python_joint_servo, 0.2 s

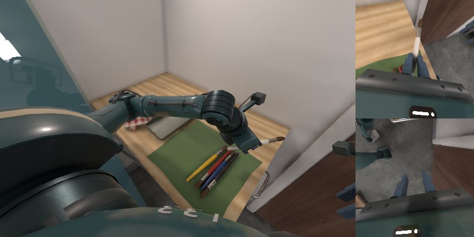R joints 71 46 -67 111 80 -103 -28, 428 -195 876, 0 -1 -100, 100 -2 0, 36. L joints 61 39 -64 128 49 -77 41, 441 40 911, 51 -43 -75, -64 -77 1, 14. Torso joints 315. Base. Head 38 42. Camera 96 52 1249, 59 46 -67, 62 -79 0
right.servo_j([1.233, 0.810, -1.170, 1.936, 1.402, -1.797, -0.492])
right.gripper.move(0.036)
left.servo_j([1.063, 0.676, -1.113, 2.236, 0.857, -1.337, 0.708])
left.gripper.move(0.014)
torso.move(0.315)
base.move(0.000, 0.000, 0.000)
head.move(0.664, 0.732)

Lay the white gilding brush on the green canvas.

left.gripper.move(0.010)
base.move(-0.010, -0.020, 0.078)
